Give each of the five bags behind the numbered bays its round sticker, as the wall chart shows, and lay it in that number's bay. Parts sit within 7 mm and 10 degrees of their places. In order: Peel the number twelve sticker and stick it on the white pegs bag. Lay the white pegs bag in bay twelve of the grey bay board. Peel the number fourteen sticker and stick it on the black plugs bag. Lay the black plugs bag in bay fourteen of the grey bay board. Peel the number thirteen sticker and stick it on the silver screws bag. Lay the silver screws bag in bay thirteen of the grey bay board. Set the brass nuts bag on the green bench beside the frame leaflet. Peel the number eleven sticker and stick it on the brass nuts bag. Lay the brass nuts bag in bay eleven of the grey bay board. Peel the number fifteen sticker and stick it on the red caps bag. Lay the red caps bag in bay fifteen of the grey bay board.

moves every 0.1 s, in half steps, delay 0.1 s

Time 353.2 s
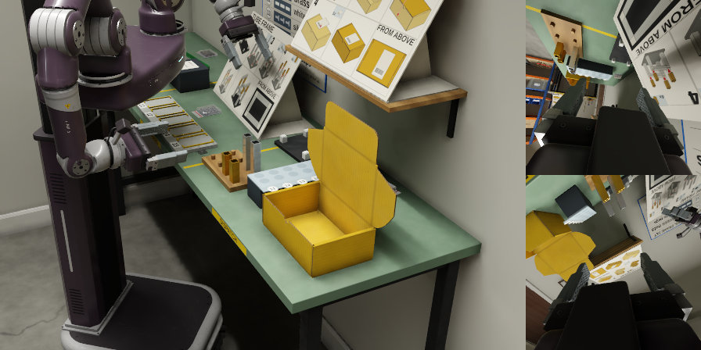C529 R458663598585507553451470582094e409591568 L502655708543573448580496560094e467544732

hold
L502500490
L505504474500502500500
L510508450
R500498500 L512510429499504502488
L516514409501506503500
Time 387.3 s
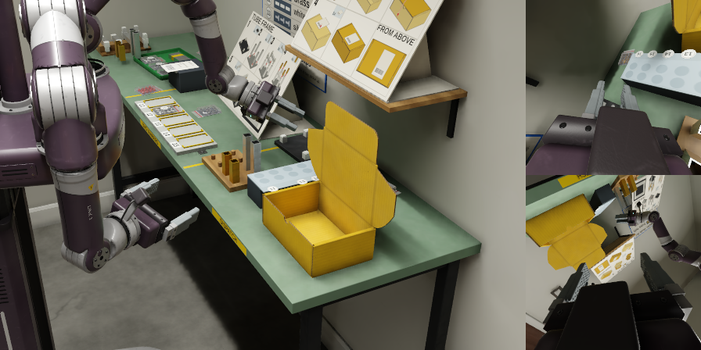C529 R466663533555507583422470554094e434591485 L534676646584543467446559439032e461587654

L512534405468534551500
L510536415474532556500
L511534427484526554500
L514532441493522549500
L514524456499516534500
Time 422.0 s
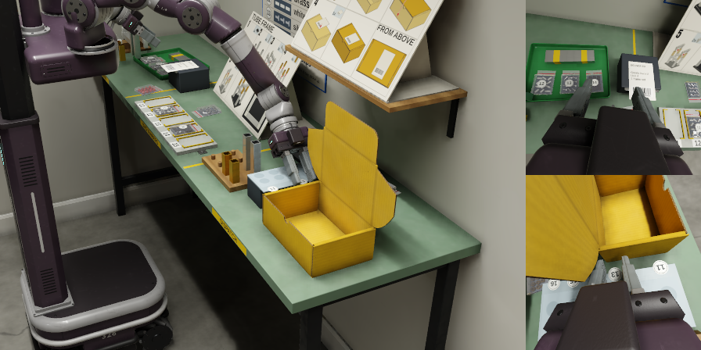C529 R534692603532567433410500457030e469605658 L415673821570567527536500407074e375566806

hold
R496500500500500500497
hold
hold
R497494503500500500496
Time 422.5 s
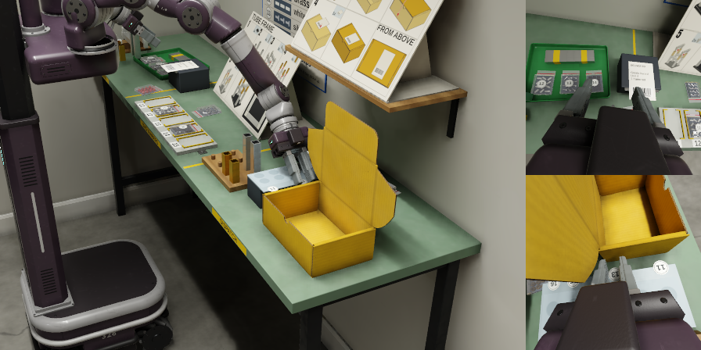C529 R534692603533567433410500456023e469605657 L415674821570567527536500407074e375566806

R493486506500500500508
R489474517
R484466528
R475464539500496500500
R469464548499492502500
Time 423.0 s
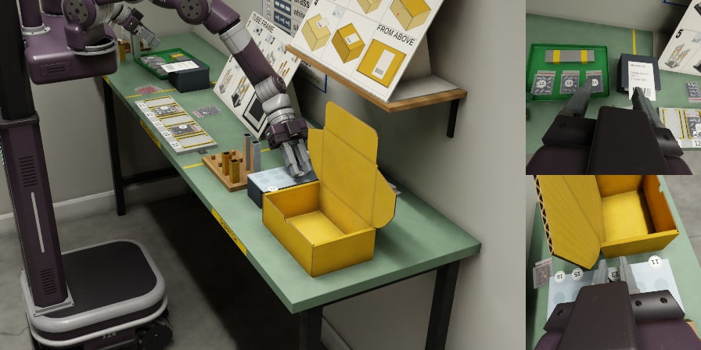C529 R531686609534567434411501455023e467596661 L415673821570567527536500407074e375566806

R464466571499484502500
R462468597498478504500
R460470616498472504500
R461472625498468504500
R462476627499464502500
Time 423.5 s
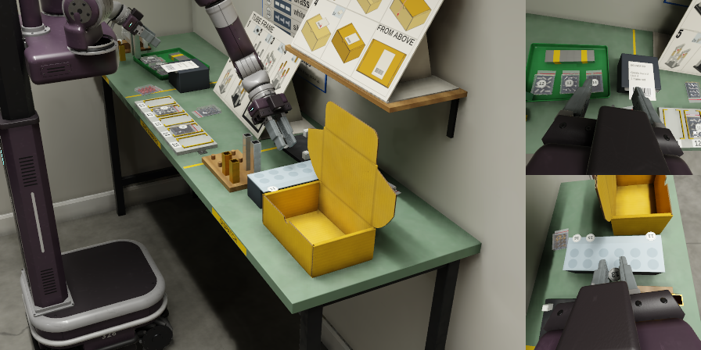C529 R522678635546567441422498437023e460581673 L415674821570567527536500407074e375566806

R460478626499462502500
R459480624500462504500
R459480624500462504500
R456480625502460505500
R452482625503458503500e448468546
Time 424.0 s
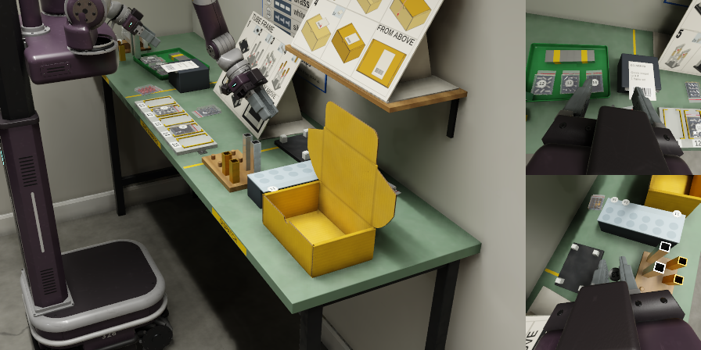C529 R512673668561568460449496414023e449571688 L415674821570567527536500407074e375566806

R448482624502458505500e447472543
R447484621502458505500e449472539
R445484620504456506500e450474536
R442486619503456508500e450478531
R438486617503456508500e451478529
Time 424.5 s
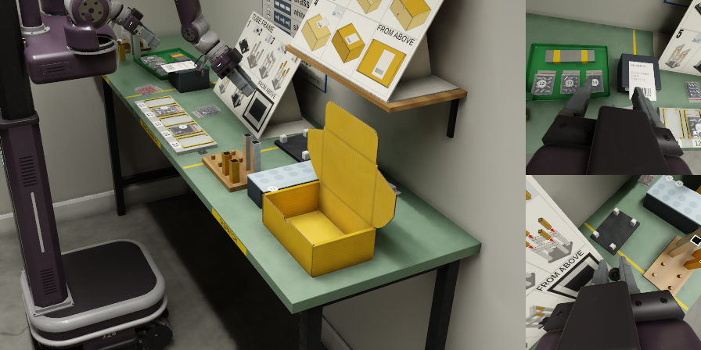C529 R499669701568572486484496401023e435564698 L415674821570567527536500407074e375566806

R434486616503456508500
R431486614502454510500
R429488613502454512500
R427488612502456512500
R427490612501456513500
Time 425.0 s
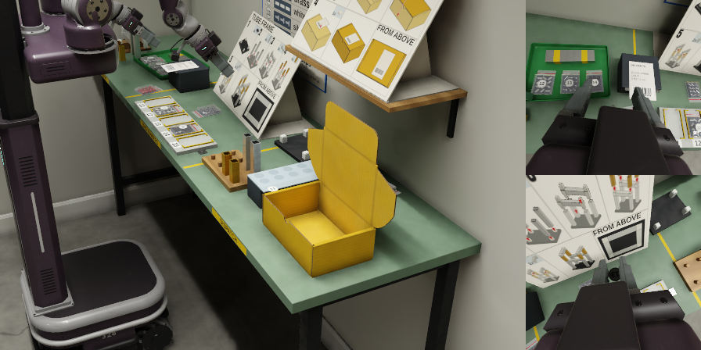C529 R481666731563577512524497403023e425558706 L415674821570567527536500407074e375566807

R431498614501458513500
R437514608501460513500
R462558571502474510500
R486600529
R498612506501496503500 L501498498
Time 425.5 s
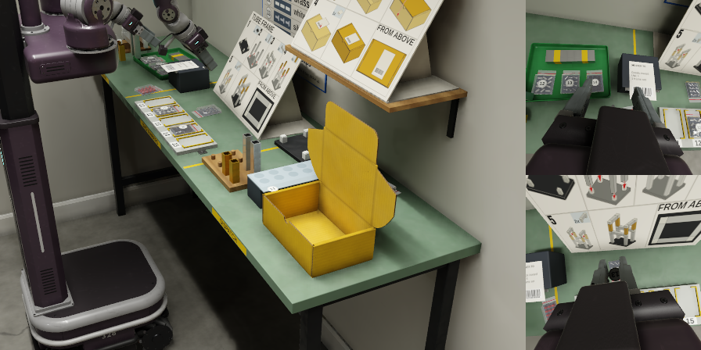C529 R469677753551582527548500412023e424567716 L414674821570567527536500407074e375566807

R498596499
R499568497
R497542497
R499522497
R499510497
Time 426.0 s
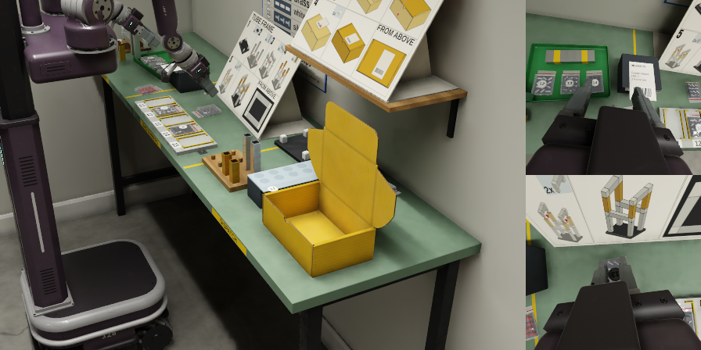C529 R470694753550582528549500413023e427581721 L415674821570567527536500407074e375565807

R499504497
hold
R498498499
hold
R499500497
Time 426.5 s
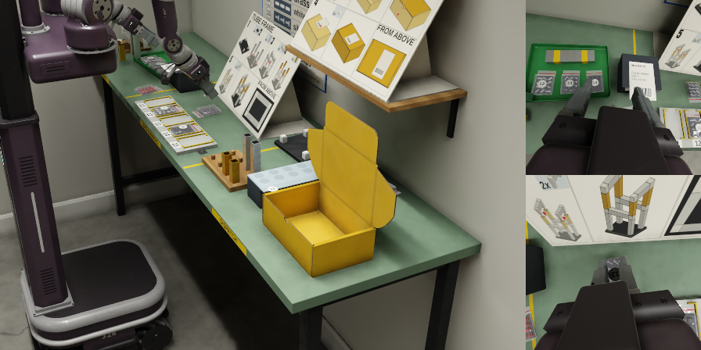C529 R469695753550582528549500413023e427582721 L415674821570567527536500407074e375566807

R501512498501500498500
R503524499
R501528498
R499526497
R499520497e500522500
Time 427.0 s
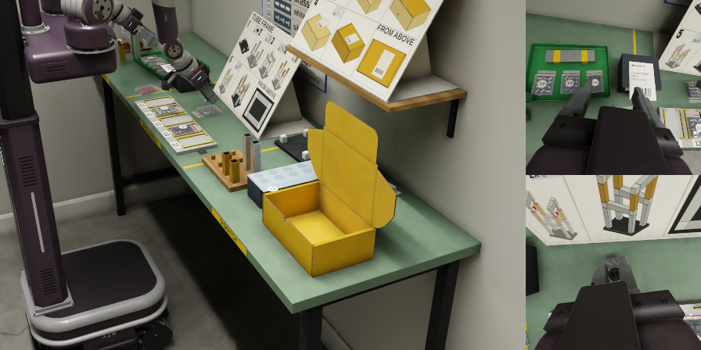C529 R470700753550582528549500413023e429587722 L415674821570567527536500407074e375565807

R499516497e498518499
R499508497e500510500
R499502497500500500510e501506503
R499502497500500500509e499502502
Re500502500
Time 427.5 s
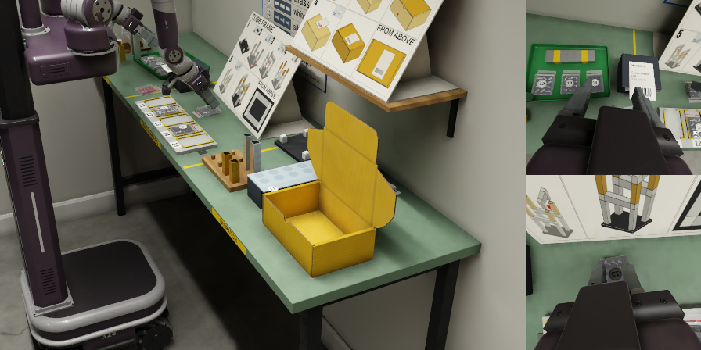C529 R470703753550582528549500413032e429590722 L415674821570567527536500407074e374565806

hold
R499496497
R497490497
R495486496500500500475
R492488494
R490496494
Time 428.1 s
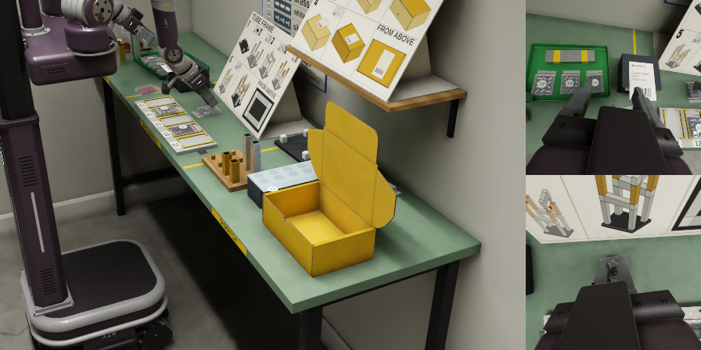C529 R469701752550582528549500413004e428588722 L415674821570567527536500407074e374565806

R493504495
R497510497
R499512497
R499510497
hold
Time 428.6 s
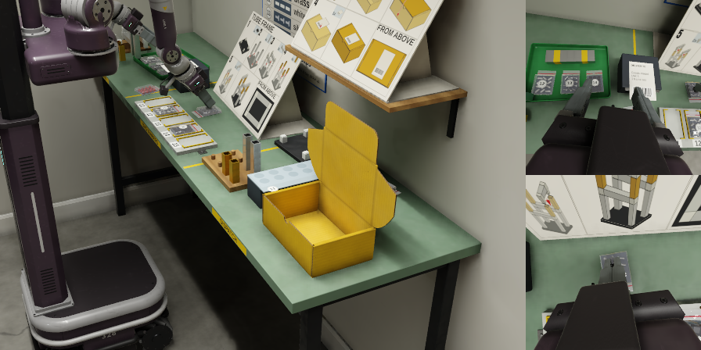C529 R468703752550582528549500413004e428590722 L415674821570567527536500407074e374565806

R499504497
hold
hold
R499492497 L514498488499508497500
R500480496 L532498476499518497500
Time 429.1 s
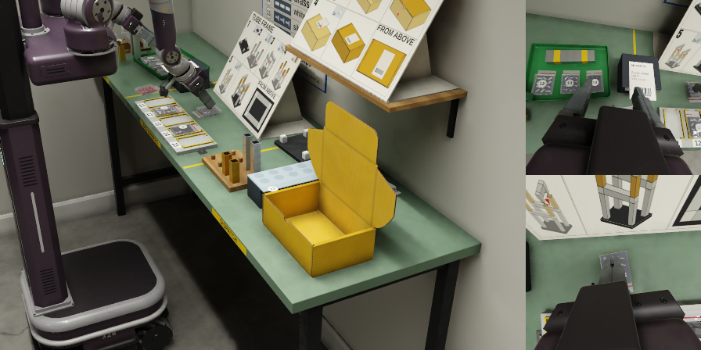C529 R468703752550582528549500413004e428589722 L415674820571566525534500406074e375566806

R511466485501498498500 L549498460499528497500
R518460466500496496500 L564500445498536495500
R529460441499494491500 L576500428498546495500
R538460419498492488500 L583502416498554495500
R539462401498494488500e529468432 L584502409497556497500
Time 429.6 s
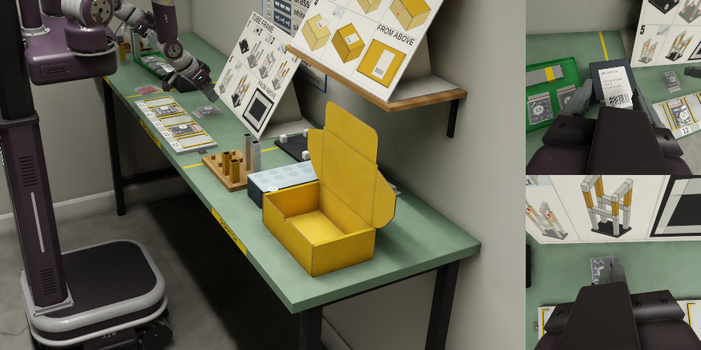C529 R474693741553579530553496415004e430581712 L433674805577564498499498400074e386568803

R535460391500496489500e536466429 L579504405497558497503e538506492
R527460388502496490500 L574508401499558497500
R517460386504498491500 L569510397501556498500
R508456386508502492500 L564510394500556500500
R501456390509504493500 L559512395502556501500
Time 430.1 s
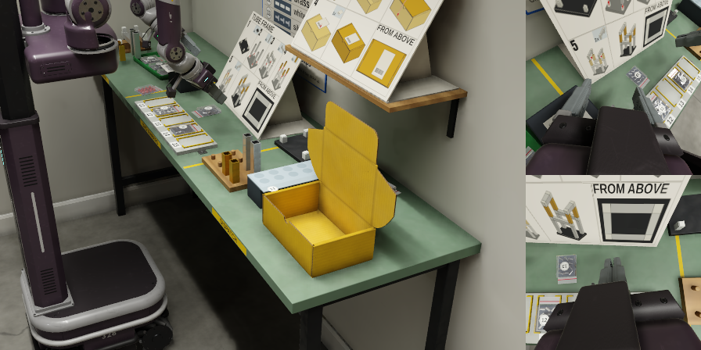C529 R480683711559574533555494416004e436572690 L453677779566563460450497413077e403572795

R495458403511504494500 L556516393504556502500
R490462420513506495500 L552520392504556500500
R490470442511506494500 L545530393504552500500
R492480462509504495500 L536542403504546500500
R494488482 L522560438504530500500
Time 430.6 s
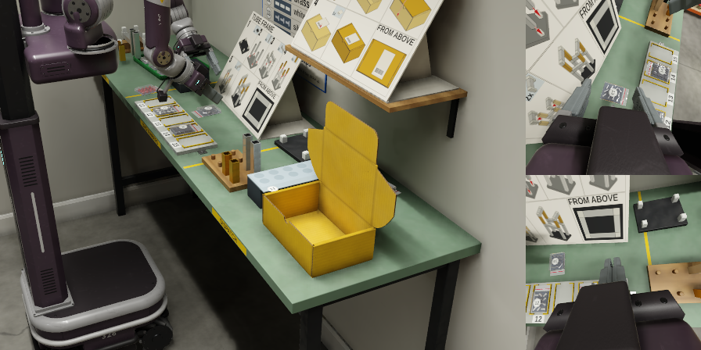C529 R478674692564567538551500414004e434567671 L466685751540566437416499446077e419581782

R496496494 L507572477
L498560499
L495538502
L497520501
L497510501
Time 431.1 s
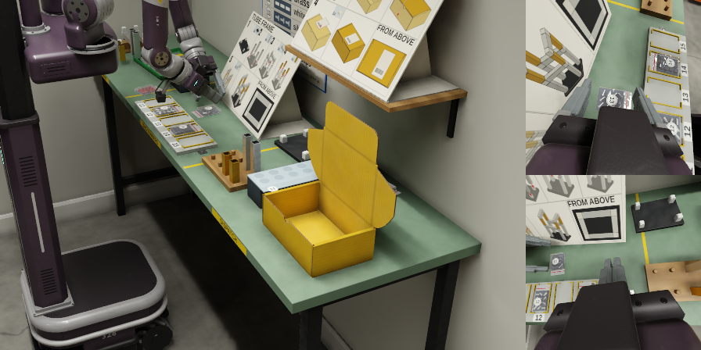C529 R477674691564567538551500414004e434567670 L467698748536567435413500451077e423593780

hold
L497500501
hold
hold
L496510500
L493522501
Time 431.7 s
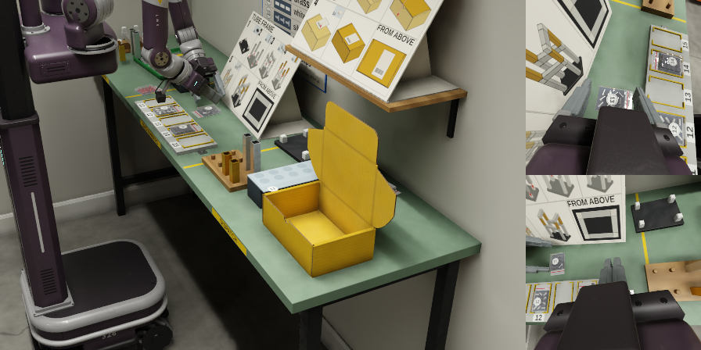C529 R477674691564567538551500414004e434567671 L467699748537567435413500450077e423595780

L493528501
L496528500
L500524500
L498518499
L497510501
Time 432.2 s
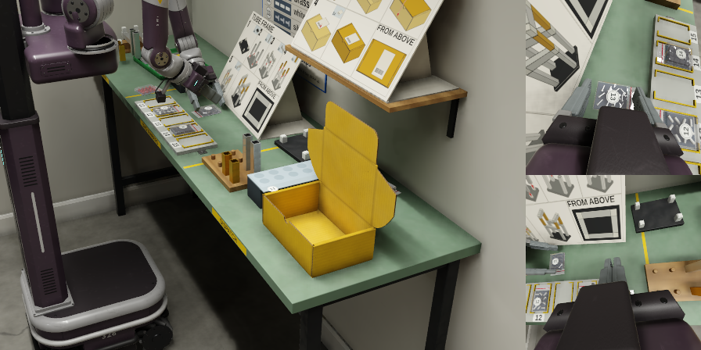C529 R477674691564567538551500414004e434567671 L467706748537567435413500450077e424601781

L497504501
hold
hold
L498498499500500500482
hold
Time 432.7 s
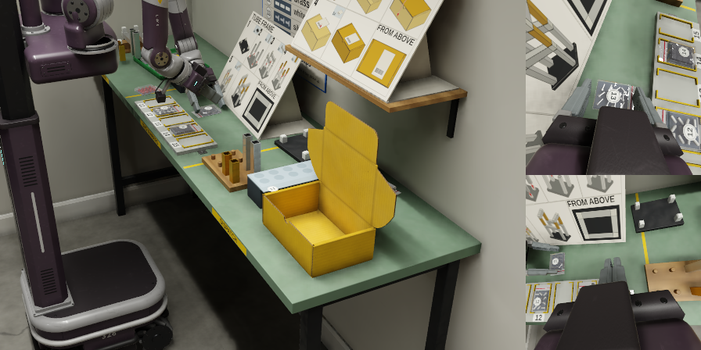C529 R477674691564567538551500414004e434567671 L467707748537567435413500450069e424602781

L497498501
hold
hold
L498498499500500500495
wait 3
R503486488500504500500 L497492501
R510472476501510498500 L497484501
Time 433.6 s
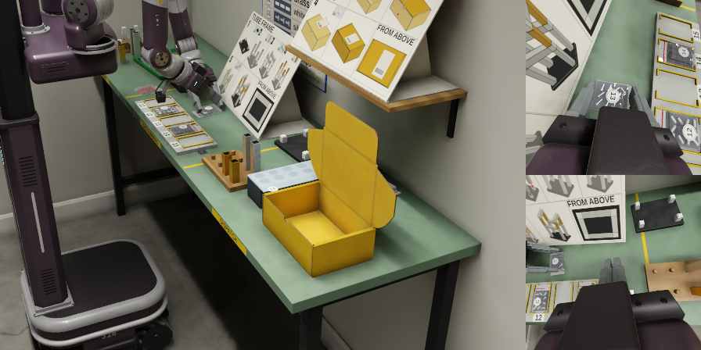C529 R478673690564567537550500414004e433566670 L467707748537567435413500450062e424602781

R517456459501518498500 L499480502497492501500
R522442446500524496500 L498480504495480507500
R528430434500530496500 L497474507494468510500
R534422425500534496500 L495468513492458514500
R536418420500536496500 L486460522491450516500
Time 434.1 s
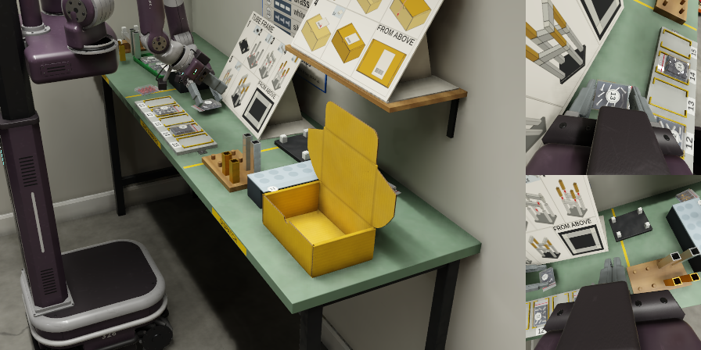C529 R484658675573565522529499404004e425554669 L466700750545567442426491433062e422594780

R537418418500536494500 L477452534492444514500
R535416417500536494500 L464444550494438515500
R534416419500536496500 L451440564495434513500
R534416419500536496500 L440438577496432509500
R535418421500534494500 L431442586499432508500
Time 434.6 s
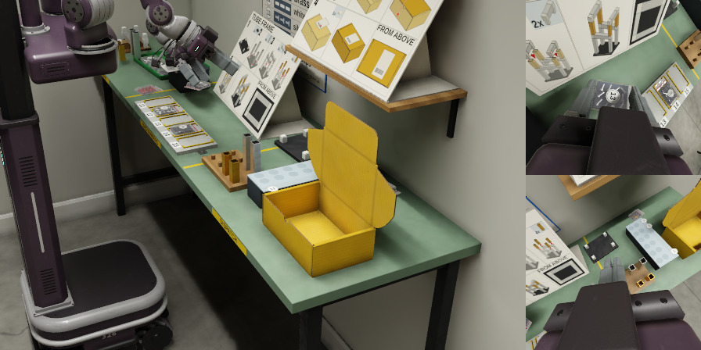C529 R493637653579562498498500400004e415543671 L456686764564571469476480405062e411576780

R530426428500532496500 L426450588501436509500
R525436439500528496500 L424460588501438509500
R519452456499520497500 L426474584502440510500
R514466471499514497500 L425482581502440510500
R506482485 L423490580502440510500
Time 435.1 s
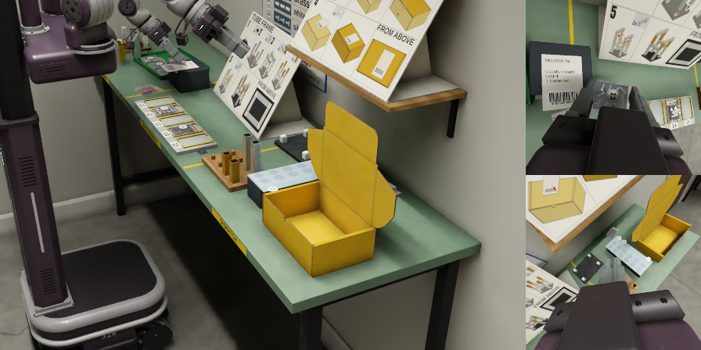C529 R499622639578559482477500403004e411538672 L437677787565576506532480407062e397563782

L418498581504438510500
L417504580504438510500
L416506577506438511500
L414510575506440511500
L413514572506440511500
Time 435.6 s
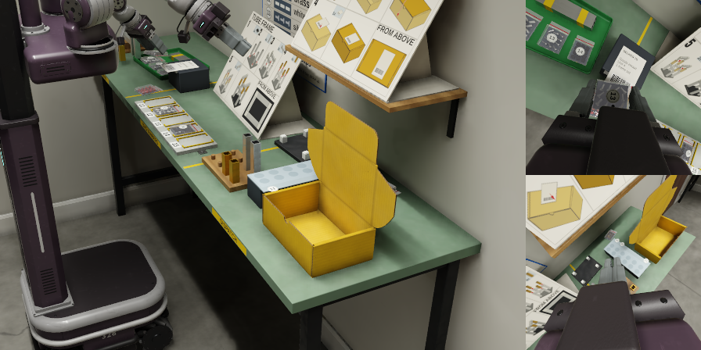C529 R499622638578559481476500403004e411538672 L415678807544581539577488438062e392562786

L412516570509440510500
L409516566509440510500
L407518563509442510500
L406520558510442508500
L405518556512442507500
